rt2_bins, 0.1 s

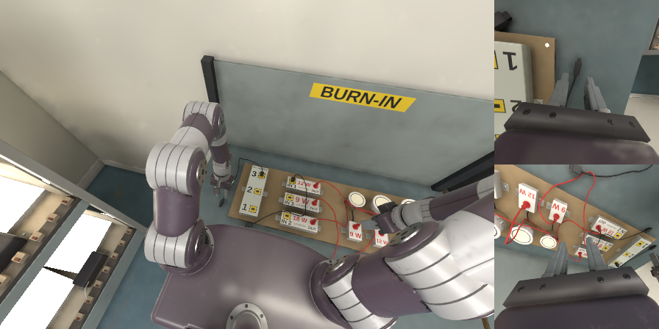R 287 -326 262, 17 13 -98, -58 82 1, 36. L 339 223 62, -24 2 -97, 8 100 0, 32. Base. Camera 10 17 891, 52 14 -84, 25 -97 0

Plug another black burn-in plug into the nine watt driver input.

0 128 128 128 128 128 128 158 127 128 126 128 134 127 169 128 128 128
